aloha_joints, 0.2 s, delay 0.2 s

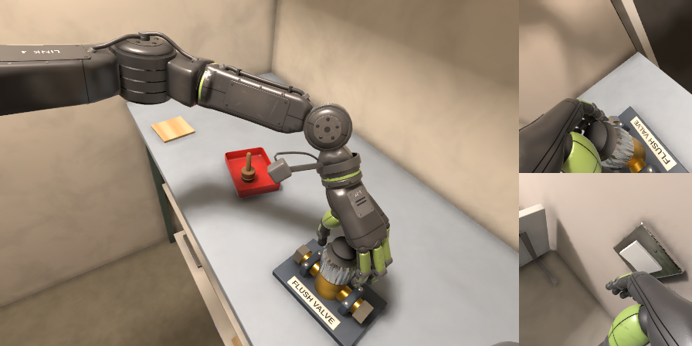R joints 29 7 -4 123 -13 -59 91, 589 -226 1212, 90 42 -7, 43 -87 25, 96, tips 15 -12 123, 21 106 124, 4 106 125, -13 107 122, -28 104 102. L joints 81 16 -90 64 109 -55 -45, 556 -21 927, 0 0 -100, -11 99 0, 69, tips 15 -4 124, 21 -89 126, 4 -88 126, -13 -88 122, -28 -90 109. Torso joints 447. Camera 290 -188 1359, 37 64 -67, 89 -46 6
[1.414, 0.279, -1.571, 1.112, 1.895, -0.960, -0.784, 0.72, 0.015, -0.004, 0.124, 0.021, -0.089, 0.126, 0.004, -0.088, 0.126, -0.013, -0.088, 0.122, -0.028, -0.090, 0.109, 0.512, 0.128, -0.071, 2.149, -0.233, -1.030, 1.580, 1.00, 0.015, -0.012, 0.123, 0.021, 0.106, 0.124, 0.004, 0.106, 0.125, -0.013, 0.107, 0.122, -0.028, 0.104, 0.102, 0.447]

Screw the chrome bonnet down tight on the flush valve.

[1.553, 0.347, -1.808, 1.417, 1.439, -0.693, 0.252, 0.71, 0.015, -0.005, 0.124, 0.021, -0.088, 0.126, 0.004, -0.089, 0.125, -0.013, -0.088, 0.122, -0.028, -0.090, 0.109, 0.515, 0.127, -0.072, 2.147, -0.233, -1.033, 1.580, 1.00, 0.015, -0.012, 0.123, 0.021, 0.106, 0.124, 0.004, 0.106, 0.125, -0.013, 0.107, 0.122, -0.028, 0.104, 0.102, 0.445]
